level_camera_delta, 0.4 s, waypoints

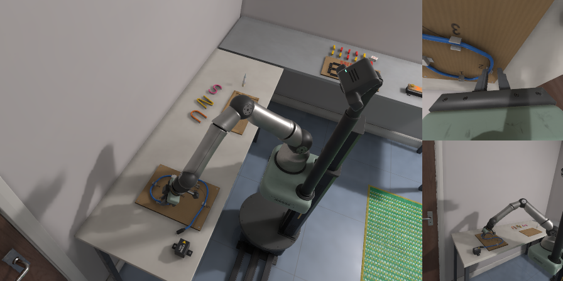R -125 1229 666, -48 88 2, -4 0 -100, 21. Base. Camera 1276, 6 76 64, 100 -7 0

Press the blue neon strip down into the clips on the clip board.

R500498500500501500500 B500500500
